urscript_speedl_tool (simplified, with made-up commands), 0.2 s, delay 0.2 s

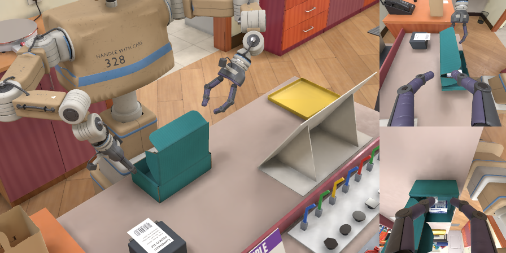R -239 928 1048, 33 90 29, -65 -1 76, 30, tips 0 -24 146, 0 23 146. L 27 785 1157, -59 64 -48, -67 -6 74, 35, tips 0 26 146, 0 -26 147. Base. Camera 1846, -3 60 80, 100 5 0

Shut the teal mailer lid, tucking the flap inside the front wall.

right: speedl(in_tool([-0.003, -0.032, 0.002, -0.14, -0.03, -0.67]), a=5)
right: rq_move(194)
right: set_thumb([0.000, 0.000, 0.000])
right: set_index([0.000, 0.000, 0.000])
left: speedl(in_tool([0.142, 0.008, 0.191, -0.06, 0.01, -0.05]), a=5)
left: rq_move(184)
left: set_thumb([0.000, 0.000, 0.000])
left: set_index([0.000, 0.000, 0.000])
set_base([0.000, 0.000, 0.00])
